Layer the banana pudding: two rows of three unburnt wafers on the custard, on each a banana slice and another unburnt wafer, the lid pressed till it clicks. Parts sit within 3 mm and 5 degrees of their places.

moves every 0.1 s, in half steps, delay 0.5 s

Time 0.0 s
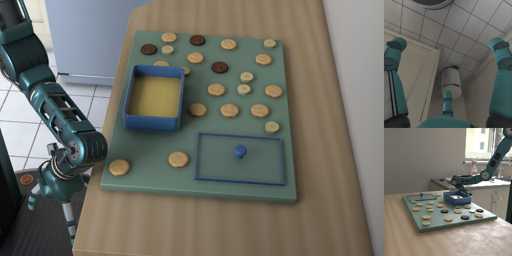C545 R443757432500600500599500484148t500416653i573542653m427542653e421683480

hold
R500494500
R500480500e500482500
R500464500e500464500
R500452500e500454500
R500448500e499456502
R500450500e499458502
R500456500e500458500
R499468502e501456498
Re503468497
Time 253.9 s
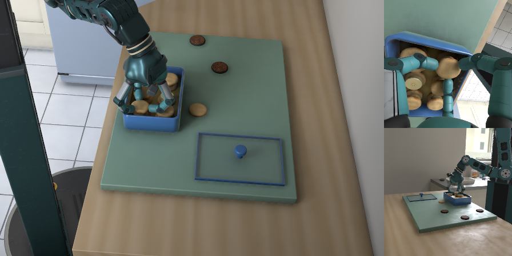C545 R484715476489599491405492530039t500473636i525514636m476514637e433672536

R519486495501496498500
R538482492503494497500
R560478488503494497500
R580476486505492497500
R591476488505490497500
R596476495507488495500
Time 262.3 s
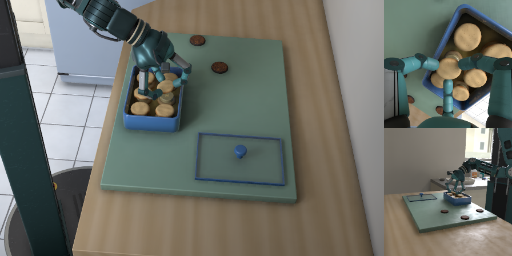C545 R499710489531595498405531510037t500474636i524514636m476514636e429669547

hold
hold
R499506502
R500514503
R502520504
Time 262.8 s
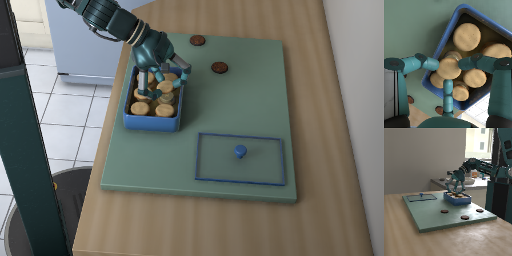C545 R499710489531595498405531510037t500474636i524514636m476514636e429669547

R502518501
R500514500
R500510500i497498499m502498499
R500504500t500501500i499499500m501499500
Rt500499500i501500500m499500500
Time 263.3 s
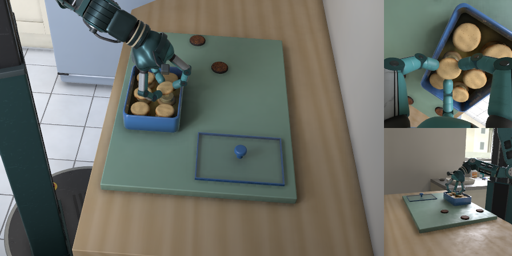C545 R499712489531595498405531510037t500474636i524514636m476514636e428669547

Rt500498500i501501500m499501500
Rt500497500i502501500m498501500
Rt500497500
hold
Rt500498500
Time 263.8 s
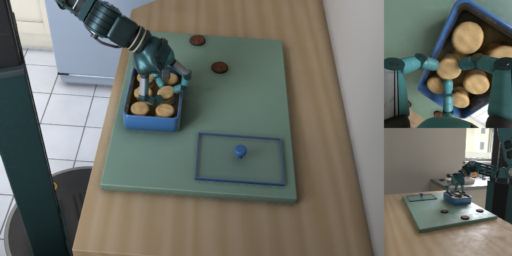C545 R499715489531595498405531510037t500474636i524514636m476514636e428669547

hold
R501494498500496500500
R503486497500492500500
R506478492499488502500
R513474488498482506500
R522474477496474507500
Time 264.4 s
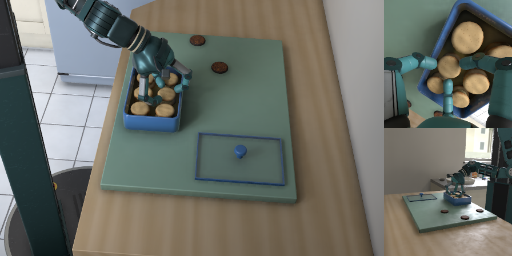C545 R499715489531595498405531510043t500470636i526515636m474515636e428669547

R533478467496466507500
R541486461496464507500
R546492455495464509500
R548496452495466509500
R551498449494464508500
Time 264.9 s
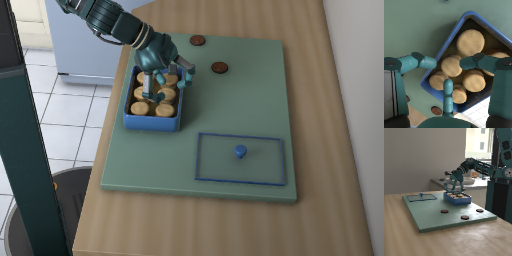C545 R501710488528596500404528499043t500470636i526515636m474515636e431670543

R554502449495464506500
R555504447496464507500t500504500i498499500m502499500
R555506447496466507500t500502499i498499499m502499499
R554508446494466508500t500504498i495497498m504497498
R552510450494464508500t500499500i500500501m500500501
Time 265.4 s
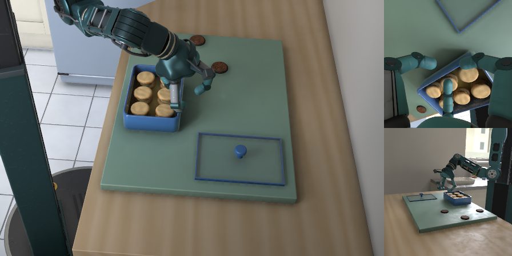C545 R512708476521598503408521468043t500470636i526515636m474515636e445674522

R551510452495464509500t500501500i498499500m502499500
R550510450495466509500t500500501i500500501m500500501
R547510453495466506500t500501500i498499499m502499499
R543514458495466506500t500503499i495497498m504498498
R537516466495466506500t500501500i500500501m500500501
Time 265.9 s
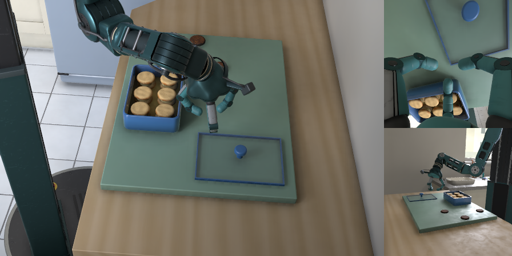C545 R526709462512599504422512439037t500473635i523513635m477513635e462670501

R526514475495470506500t500500501i501501501
R516514484496476505500
R508512494497484503500
R503510500497490503500
hold
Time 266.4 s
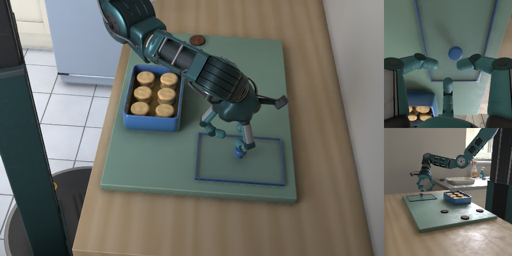C545 R538713450504600503444504417033t500474635i521512635m479512635e479658484

hold
hold
R500512500
R500524500
R500528500
